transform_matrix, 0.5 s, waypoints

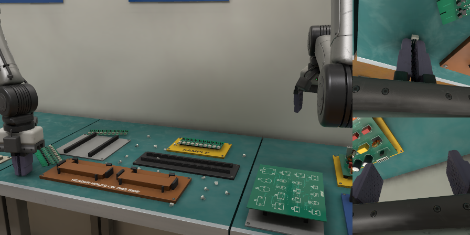R 215 -239 953, 13 -4 -99, 26 97 0, 94. L -81 445 815, -5 -1 -100, 23 -97 0, 5. Base. Camera -724 -172 1186, 91 31 -28, 32 -95 0
right matrix: -0.957 0.261 0.126 0.215 0.258 0.965 -0.037 -0.239 -0.131 -0.003 -0.991 0.953; gripper: 0.094
left matrix: 0.973 0.227 -0.047 -0.081 0.227 -0.974 -0.012 0.445 -0.049 0.001 -0.999 0.815; gripper: 0.005
base: 0.000 0.000 0.000

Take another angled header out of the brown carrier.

right matrix: -0.958 0.259 0.127 0.215 0.257 0.966 -0.035 -0.239 -0.131 -0.001 -0.991 0.953
left matrix: 0.973 0.227 -0.048 -0.080 0.227 -0.974 -0.012 0.445 -0.050 0.001 -0.999 0.816; gripper: 0.020
